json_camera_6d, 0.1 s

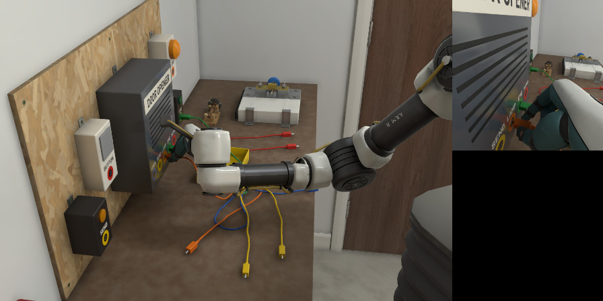R -126 11 1160, -55 51 66, 20 -69 69, 0, tips 15 36 124, 16 57 126, 7 45 63, -10 43 56, -22 42 51. Base. Camera 700, -2 -87 -49
{"arm": {"position": [-0.126, 0.011, 1.160], "rotation": [-0.813, -0.512, -0.277, 0.199, -0.692, 0.694], "gripper": 0.000, "thumb": [0.015, 0.036, 0.124], "index": [0.016, 0.057, 0.126], "middle": [0.007, 0.045, 0.063], "ring": [-0.010, 0.043, 0.056], "little": [-0.022, 0.042, 0.051]}, "base": [0.000, 0.000, 0.000]}

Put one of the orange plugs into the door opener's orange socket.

{"arm": {"position": [-0.134, 0.012, 1.159], "rotation": [-0.822, -0.488, -0.295, 0.159, -0.693, 0.703], "gripper": 0.000, "thumb": [0.019, 0.062, 0.112], "index": [0.022, 0.029, 0.112], "middle": [0.007, 0.045, 0.063], "ring": [-0.010, 0.043, 0.056], "little": [-0.021, 0.042, 0.051]}, "base": [0.000, 0.000, 0.000]}
